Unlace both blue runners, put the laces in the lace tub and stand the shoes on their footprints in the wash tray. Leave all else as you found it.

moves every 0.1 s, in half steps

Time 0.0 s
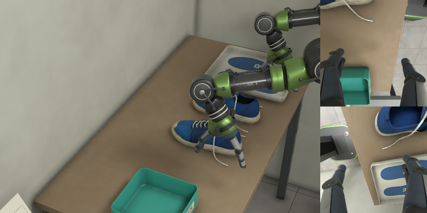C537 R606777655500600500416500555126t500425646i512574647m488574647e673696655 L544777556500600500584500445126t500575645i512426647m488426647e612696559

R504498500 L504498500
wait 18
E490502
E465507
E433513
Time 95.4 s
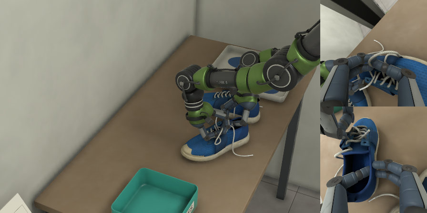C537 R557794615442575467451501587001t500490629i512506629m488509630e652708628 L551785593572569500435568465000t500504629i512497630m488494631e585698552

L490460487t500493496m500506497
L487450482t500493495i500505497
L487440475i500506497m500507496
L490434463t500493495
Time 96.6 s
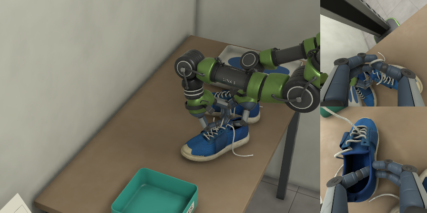C537 R557794615442575467451501587001t500490629i512506629m488509630e651708628 L550762576572569501435568465000t500503628i512499630m488494630e595705539

Lt500493496m500506497
hold
hold
hold
hold
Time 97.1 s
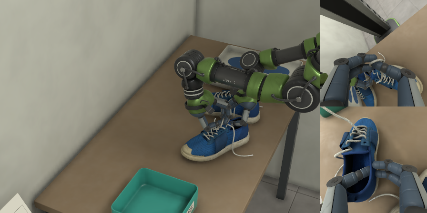C537 R557794615442575467451501587001t500490629i512506629m488509630e652708628 L550762576573569500436568465000t500503629i512498630m488494630e595705539

L508522479504494514500
L518542457508486527500
L536560440510480537500
L553566437511478539500
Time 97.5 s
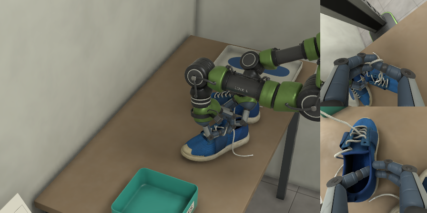C537 R557794615442575467451500587001t500490629i512506629m488509630e652708628 L552769570562578508429560463000t500503629i512498630m488494630e604708533

L569570449510480537500
L582572468508484533500
L592576494507486525500
L599578515505490522500t500492494i500506496m500507496
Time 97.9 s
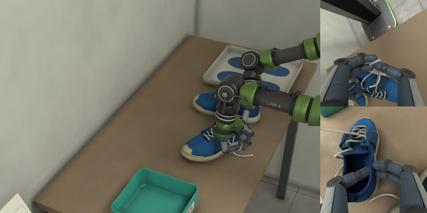C537 R557794615442574467451501587001t500490629i512506629m488509630e651708628 L564781566547587517423549459000t500503629i512498630m488494630e624711523

L603582533505492515500t500490493i500508495m500508495
L598580542504494514500t500489491i500509494m500510494
L574560533t500487490i500510493m500511493
L545534517502496504500t500486489i500511493m500512493
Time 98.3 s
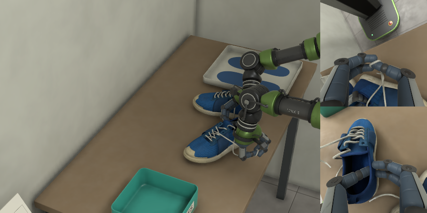C537 R557794614442574467451500587000t500490629i512505629m488509630e651708628 L578792572540590520421544457000t500502628i512499629m488495630e633710515

Lt500486489i500511493m500512493
L509506500
hold
hold
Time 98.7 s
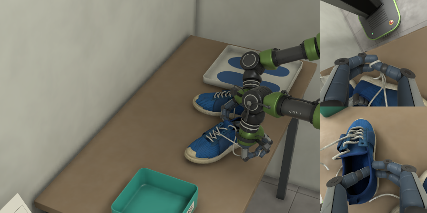C537 R557794614442574467451500587000t500490629i512505629m488509630e652708628 L579793573539590521421544457000t500502627i512499629m488495629e633710514

hold
hold
Lt500487490i500510493
Lt500497495i500501497m500503497
L504502498t500513501i500486501m500489501
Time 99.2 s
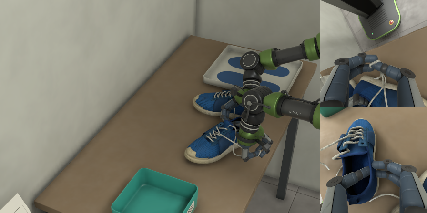C537 R557794614442574467451500587000t500490629i512505629m488509630e652708628 L579793573539590521421544457000t500502627i512499629m488495629e633710514

Lt500521502i500481501m500483501
Lt500521504m500483502
Lt500517502i500485501m500485501
Lt500508501m500492501
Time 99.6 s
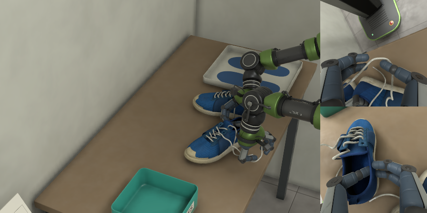C537 R557794614442574467451500587000t500490629i512505629m488509631e652708628 L579793572539590521422544457023t500521629i512483630m488481630e633710514

Lt500503500m500496500
hold
hold
L501500502
